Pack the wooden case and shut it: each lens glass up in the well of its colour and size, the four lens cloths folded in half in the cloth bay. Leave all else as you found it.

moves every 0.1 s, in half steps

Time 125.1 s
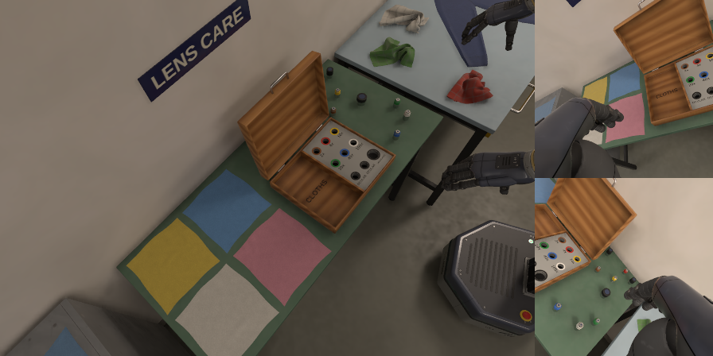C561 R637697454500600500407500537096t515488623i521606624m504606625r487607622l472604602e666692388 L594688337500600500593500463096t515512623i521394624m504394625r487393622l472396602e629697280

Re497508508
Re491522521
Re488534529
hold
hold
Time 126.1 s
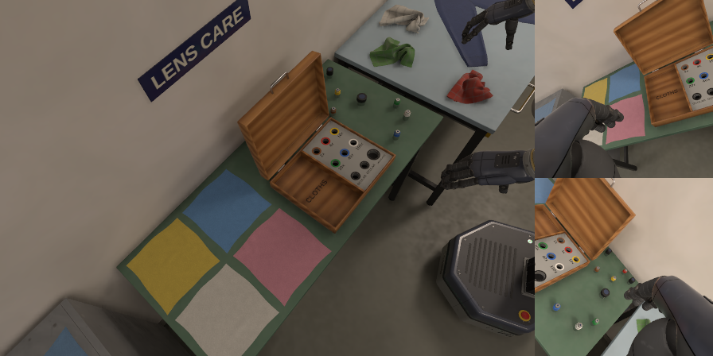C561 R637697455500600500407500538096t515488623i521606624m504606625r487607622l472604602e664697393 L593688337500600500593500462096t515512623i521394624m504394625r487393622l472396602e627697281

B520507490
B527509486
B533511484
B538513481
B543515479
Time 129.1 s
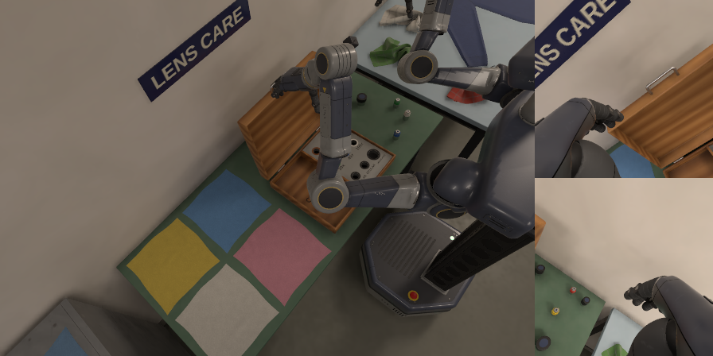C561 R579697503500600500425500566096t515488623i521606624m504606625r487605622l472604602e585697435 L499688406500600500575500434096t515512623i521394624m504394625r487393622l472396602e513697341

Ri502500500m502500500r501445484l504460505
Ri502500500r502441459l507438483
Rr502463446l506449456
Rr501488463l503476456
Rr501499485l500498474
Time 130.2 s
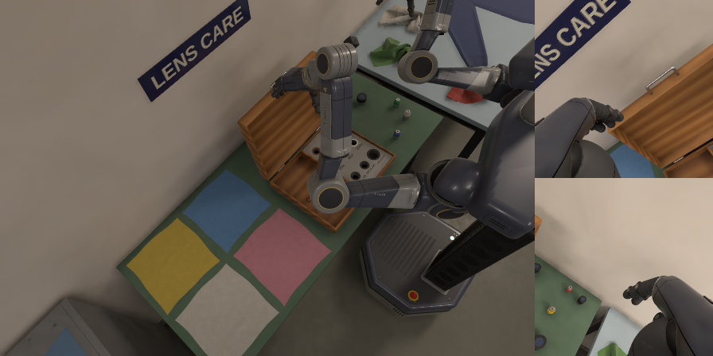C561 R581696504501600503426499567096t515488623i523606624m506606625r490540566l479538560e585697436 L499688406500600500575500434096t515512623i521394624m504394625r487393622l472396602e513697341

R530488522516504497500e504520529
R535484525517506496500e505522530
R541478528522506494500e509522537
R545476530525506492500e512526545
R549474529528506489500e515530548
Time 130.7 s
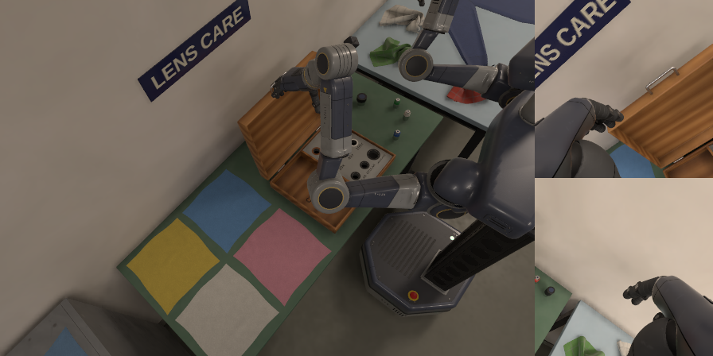C561 R589692511506598519429491569096t515488623i523606624m506606625r490540566l479539560e587703445 L499688406500600500575500434096t515512623i521394624m504394625r487393622l472396602e513697341

R552474529529506485500e519540552
R552472526533504480500e526542560
R551472525534504475500e532544562
R548472522535502473500e538544559
R544474517535500467500e544544560
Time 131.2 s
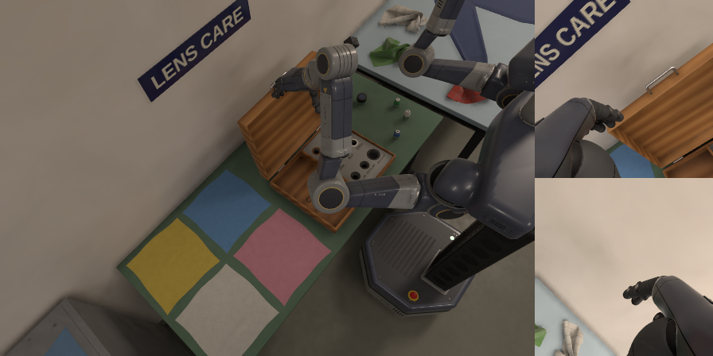C561 R604683520527583549429483568096t515488623i523606624m506606625r490540566l479539560e595714461 L499688406500600500575500434096t515512623i521394624m504394625r487393622l472396602e513697341

R537478513534498463500e554548562
R530490511531496457500e561554561
R522496510529494451500e568550557
R515508508525490446500e574552552
R508520506522488443500e579552545
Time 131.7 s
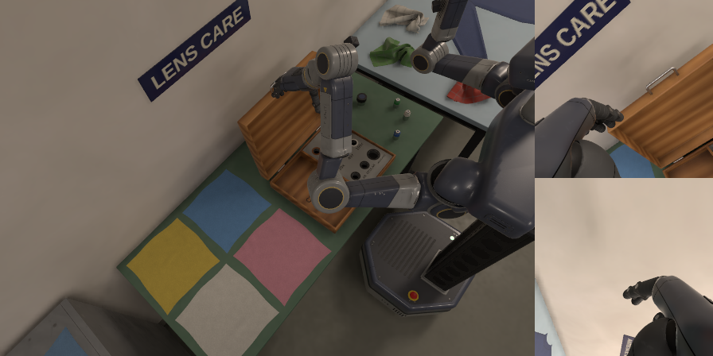C561 R612680524552547571420498561096t515488623i523606624m506606625r490540566l479539560e612727477 L499688406500600500575500434096t515512623i521394624m504394625r487393622l472396602e513697341

R504536505517486440500e584552539
R500552506509484437500e588550532
R497570505503482434500e592548524
R495586504498480433500e594550514
R496602501490476437500e592548505
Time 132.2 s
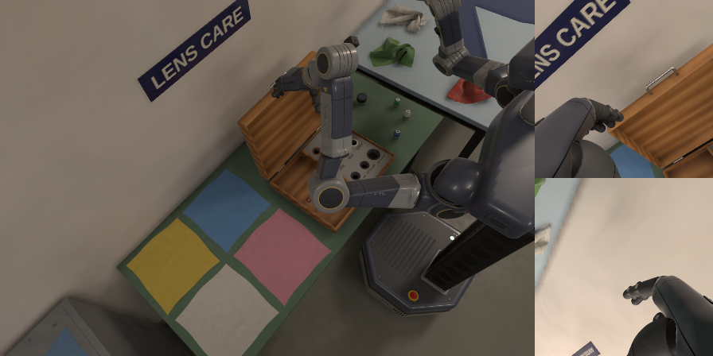C561 R611694526556506583424543549096t515488623i523606624m506606625r490540566l479539560e637741485 L499688406500600500575500434096t515512623i521394624m504394625r487393622l472396602e513697341

R500618497483474441500e592546497
R506636492477474446500e594546490
R510654484469476464500e596544480
R512666477458484494500e593542470
R512660468450496525500e585538463
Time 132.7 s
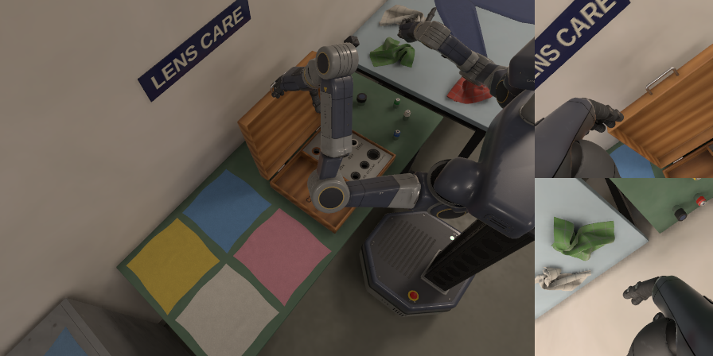C561 R612734524538510592439577517096t515488623i523606624m506606625r490540566l479539560e663754480 L499688406500600500575500434096t515512623i521394624m504394625r487393622l472396602e513697341

R507636462450510543500e569530464
R501606459452522552500e553522470
R496582459455528555500e542518472
R492566460458530552500e535518473
R489552460460532548500e530514474
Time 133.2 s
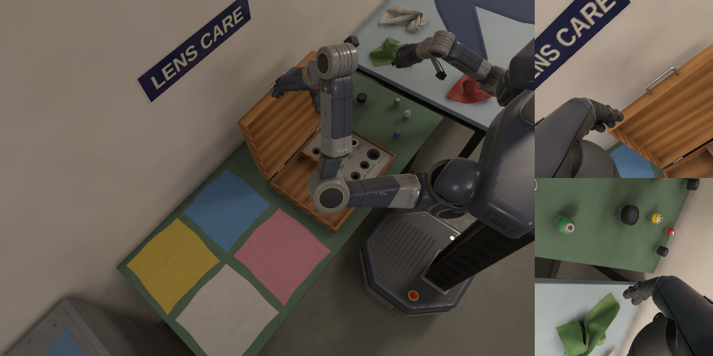C561 R611765512536563569411545505096t515488623i523606624m506606625r490540566l479539560e678760471 L499688406500600500575500434096t515512623i521394624m504394625r487393622l472396602e513697341

R489542460460534545500e527512476
R487534461460534543500e523510478
R487526464462532538500e521510479
R487518466465530533500e516510481
R487514469468528530500e514508483
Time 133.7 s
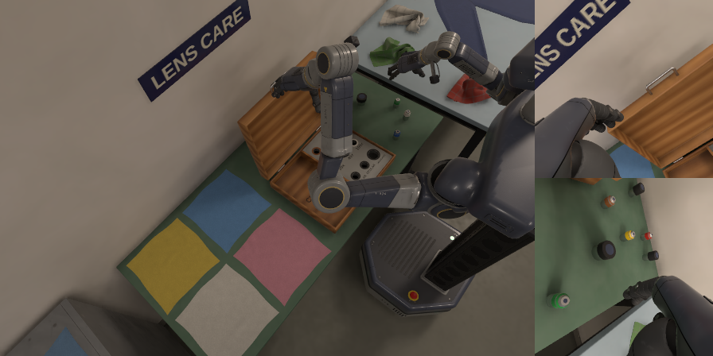C561 R607774501523591535404516521096t515488623i523606624m506606625r490540566l479539560e684763465 L499688406500600500575500434096t515512623i521394624m504394625r487393622l472396602e513697341

R486510472471526528500e514506483
R489504475473522524500e511506485
R490502479477518520500e508506488
R493500485482516516500e506504492
R495498488485512513500e505502493
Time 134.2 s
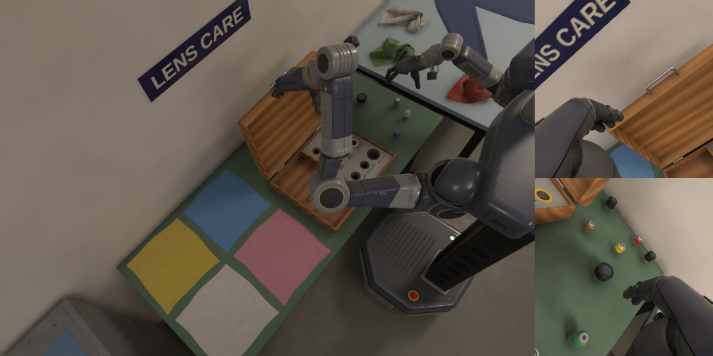C561 R602777494504600506409501541096t515488623i523606624m506606625r490540566l479539560e687765461 L499688406500600500575500434096t515512623i521394624m504394625r487393622l472396602e513697341

R496498490488508508500e502502496
R499500493493504504500e500500497
R500500497498502501500
hold
hold
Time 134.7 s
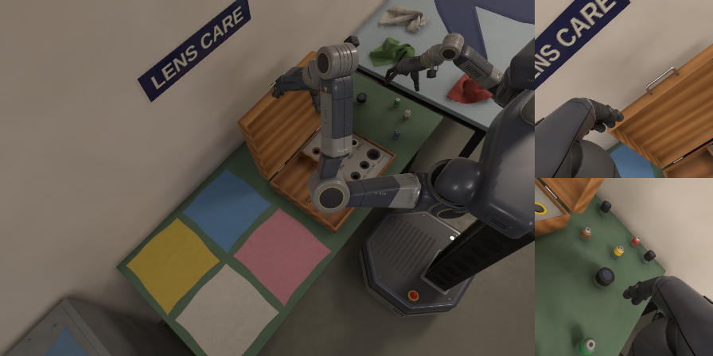C561 R602777492500600500411500545096t515488623i523606624m506606625r490540566l479539560e688765460 L499688406500600500575500434096t515512623i521394624m504394625r487393622l472396602e513697341

hold
hold
R503498497
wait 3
R500502497t500507501i500489501m500492500
R500506497t500512501i500485501m500488500
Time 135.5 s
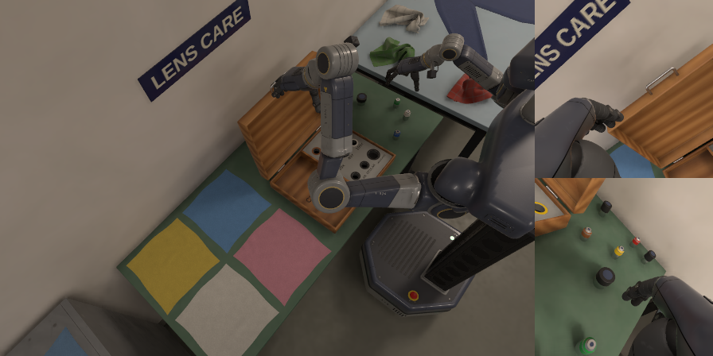C561 R602777492500600500411500545096t515489623i523602625m506604625r490540566l479539560e688766459 L499688406500600500575500434096t515512623i521394624m504394625r487393622l472396602e513697341

R502512499t500512501i501487500m500488500
R502518499t500512500i501489500m500488500
R502522499t500512500i500488500m500488500
R503526497t500513500i500487500m500488500
R503526497t500512500i500495500m500488500
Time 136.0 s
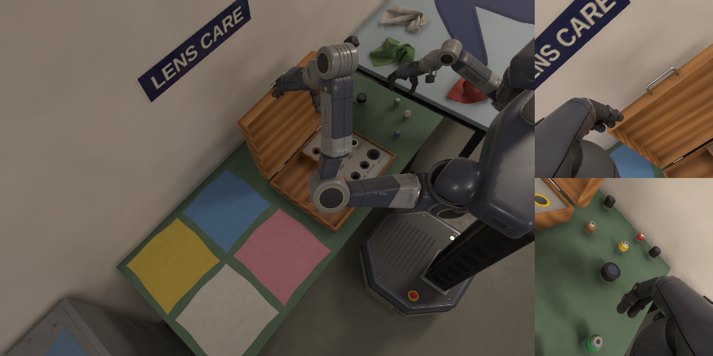C561 R602783492500600500411500545053t515512624i524578625m506582625r490540566l479539560e688768455 L499688406500600500575500434096t515512623i521394624m504394625r487393622l472396602e513697341

R502526499t500504500i500496500m500495500
R502526499t500503500m500496500
R500528497t500501500
R502528499t500509499i500495500m500494499r500500498l500500498
R502526499t500502500i500498500m500498500r500500499l500500499
